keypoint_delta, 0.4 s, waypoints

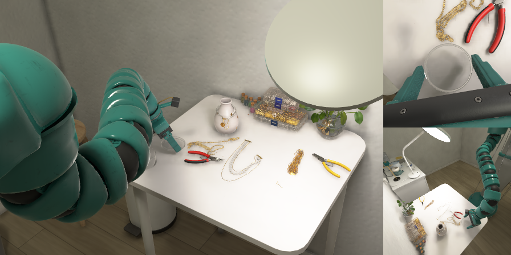R -113 783 1129, 39 91 15, 36 0 -93, 81. Camera 819, -3 54 84, 100 6 0

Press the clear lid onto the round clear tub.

R533470496452520472429520474
